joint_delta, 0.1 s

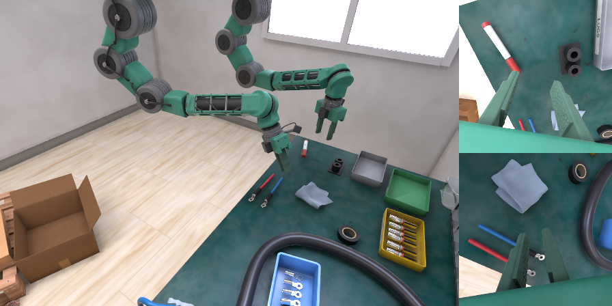R joints -39 -31 66 63 144 84 -56, 444 60 883, 48 14 -86, 84 -34 41, 22. L joints 17 -35 63 78 130 135 15, 372 351 893, 0 0 -100, 99 -13 0, 50. Torso joints 341. Base. Camera 877 -525 1439, -65 50 -57, 60 80 3

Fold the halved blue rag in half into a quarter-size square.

R501499500501502499500500 L499501500499498501500500 B502498561
